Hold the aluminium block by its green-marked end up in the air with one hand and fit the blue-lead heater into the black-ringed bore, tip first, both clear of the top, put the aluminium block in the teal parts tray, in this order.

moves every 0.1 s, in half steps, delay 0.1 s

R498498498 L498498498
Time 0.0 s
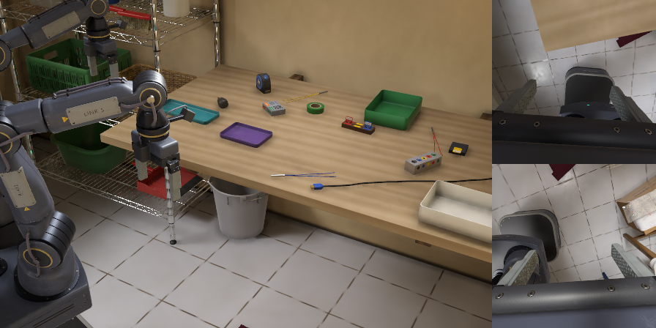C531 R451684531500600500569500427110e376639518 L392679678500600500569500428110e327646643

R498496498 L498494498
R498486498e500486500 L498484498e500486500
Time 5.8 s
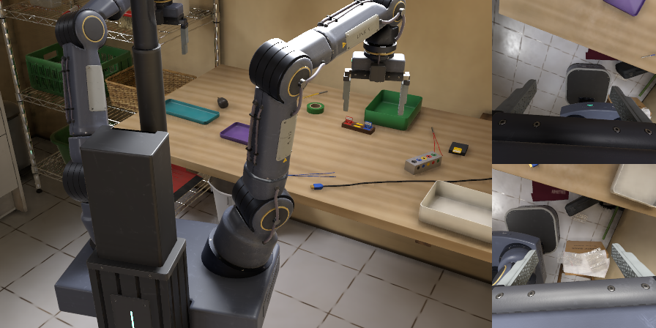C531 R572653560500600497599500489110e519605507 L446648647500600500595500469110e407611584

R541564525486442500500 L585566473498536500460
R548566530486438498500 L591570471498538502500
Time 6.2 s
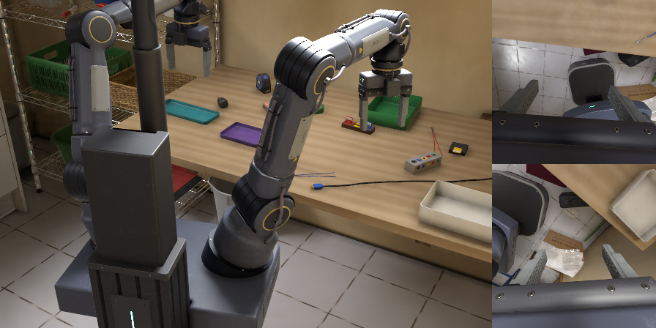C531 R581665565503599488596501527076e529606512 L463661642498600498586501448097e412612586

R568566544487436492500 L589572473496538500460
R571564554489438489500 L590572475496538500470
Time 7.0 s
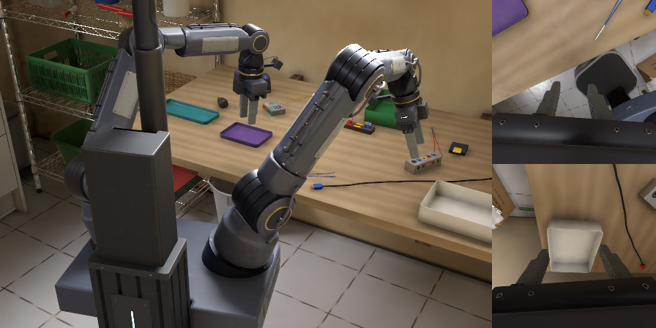C531 R612694592532594488532501595075e556617533 L503693632493600497543500410040e439624596

R564558609500436482500 L586572481500536502500
R557556616502436482500 L580570482500534502500
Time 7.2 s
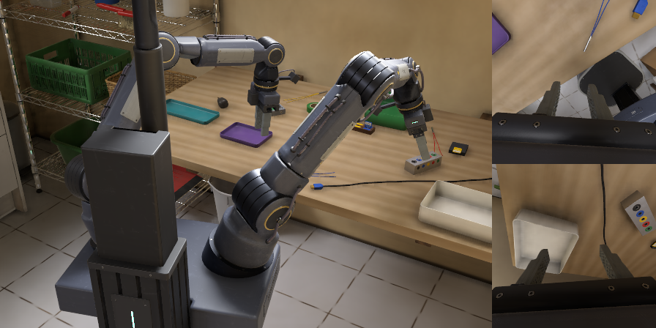C531 R622702606540592498503501600075e565627542 L515703630491600497526500404040e453634598

R549554621506438483500 L573568485500532502500
R538552612506444485500 L553556489500524500500
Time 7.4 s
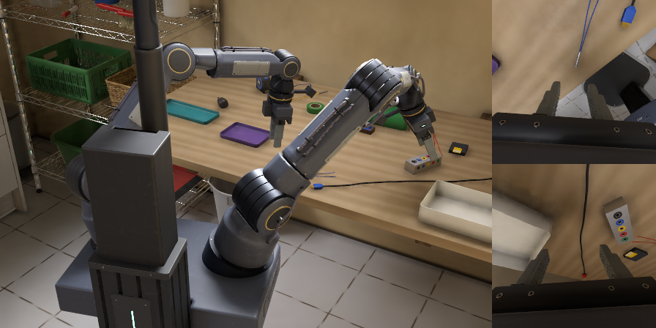C531 R626707616544590506485501599075e568630545 L522709628490599498517500401040e457637598

R524546594507454489500 L529540492502514498500
R512536563507468491500 L510524497
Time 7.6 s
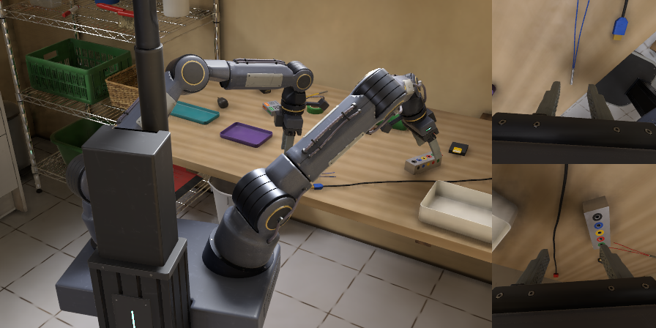C531 R631714628546587517464501593075e572637551 L529716627489599499507500400040e463644598

R508524531505484493500 L502510498
R503510512504494498500 L498502498500500500500
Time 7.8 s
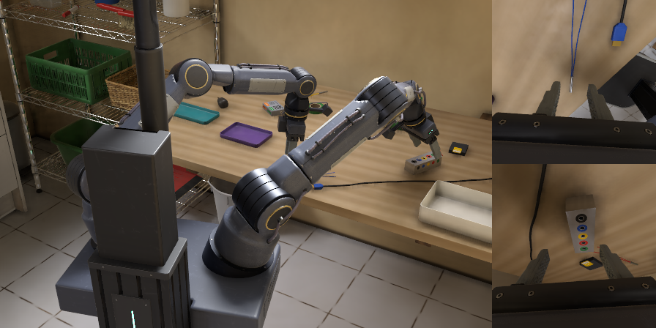C531 R632719636546586525452501587075e574643554 L531719627490599500504500400040e465646598

hold
hold
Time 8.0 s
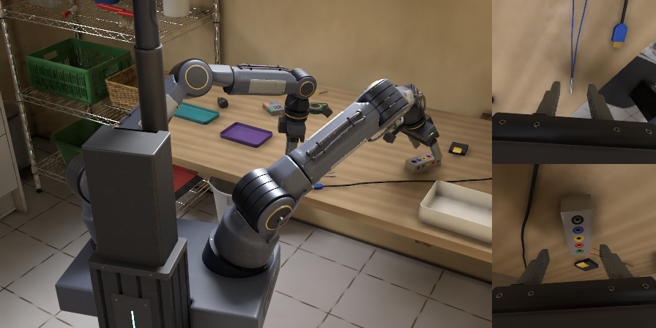C531 R633721638546585527449500586075e575644555 L531720627490599500504500400040e465646598

hold
hold
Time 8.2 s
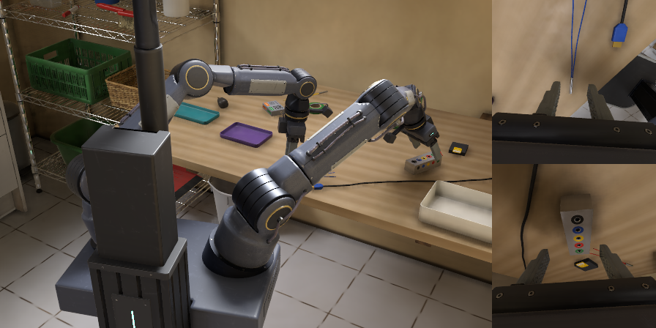C531 R633720638546585527449500586075e575644555 L531720627490599500504500400040e465646598

hold
R496494499 L496496499
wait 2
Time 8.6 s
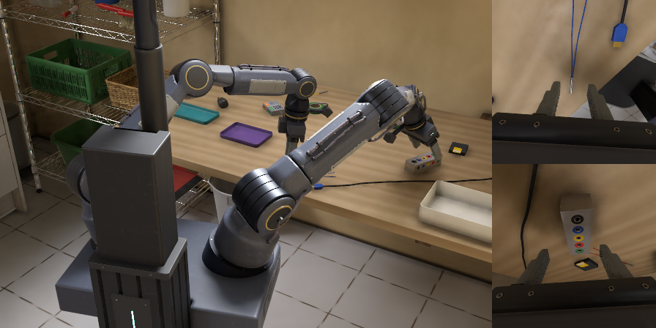C531 R633720638546585527449500586075e575644555 L530719627490599500504500400040e465646598

hold
R499504508498500500500 L488506501500500500484
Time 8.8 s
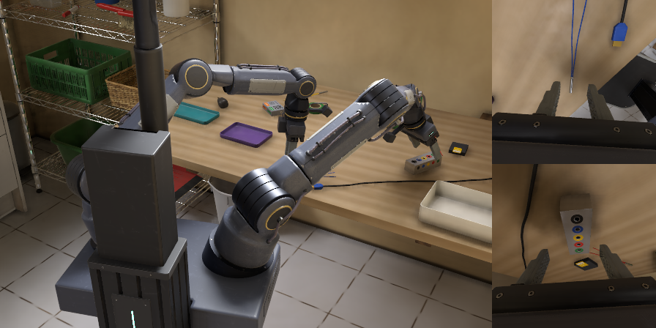C531 R633720638546585527449500586075e575644555 L530719627490599500504500400040e465646598

R502514518 L480516504
R511530521 L482536504
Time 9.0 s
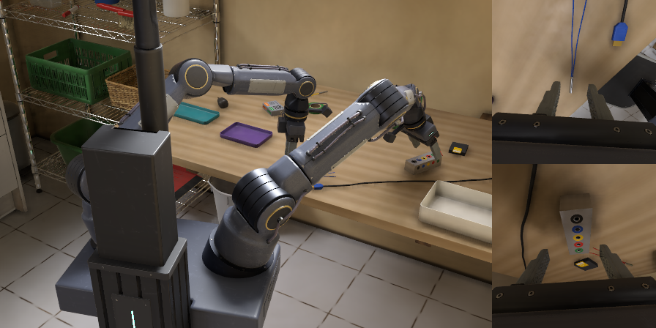C531 R633720639546585527449500586075e575645555 L530720627490599500504500400040e464645598

R522542517 L490550499
R524544513 L494552499
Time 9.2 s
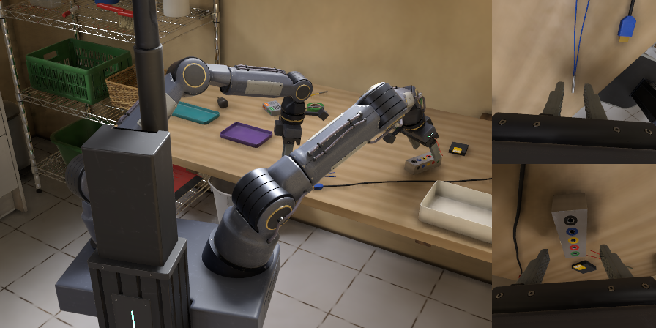C531 R635725642545585526449500586075e576651560 L528725628490599500504500400024e463646600

R519536510 L494546499
R511520505 L494528499
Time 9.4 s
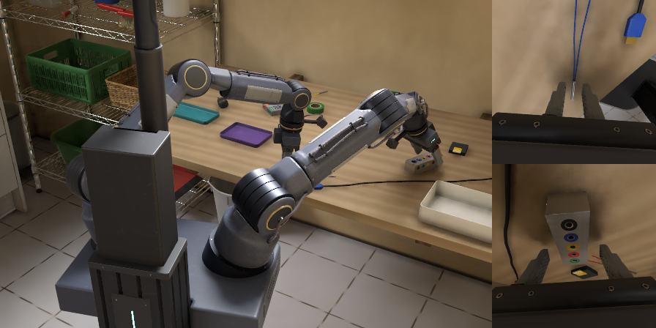C531 R638730643545585526449500586075e577655562 L527731628489599500504500400024e464648601

R502506502 L496510499
L498502498
